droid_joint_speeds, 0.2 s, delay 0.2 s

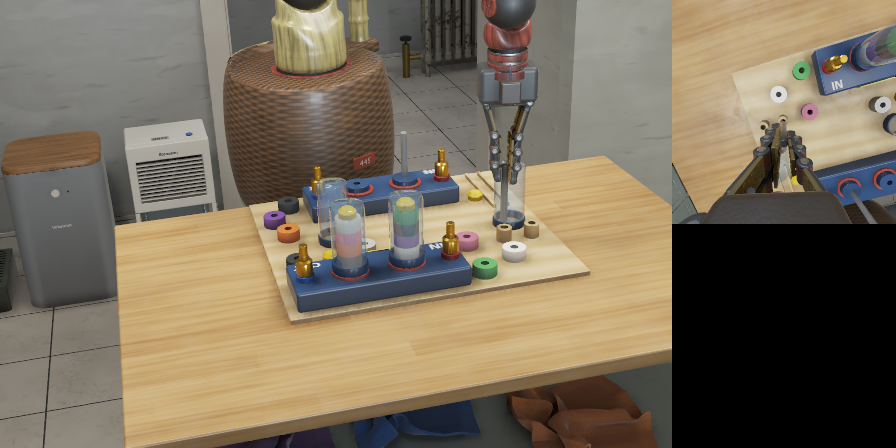R joints 9 34 23 67 -2 55 31, 718 -138 140, 1 -1 -100, -63 -78 0, 9. Torso joints 291. Base. Camera 1724 -1244 769, -72 54 -44, 62 78 -6

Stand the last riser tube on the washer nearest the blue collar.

[0.18, -0.55, 0.21, 0.59, -0.01, -0.25, -0.42, 0.95, 0.000, 0.000, 0.000, 0.00]
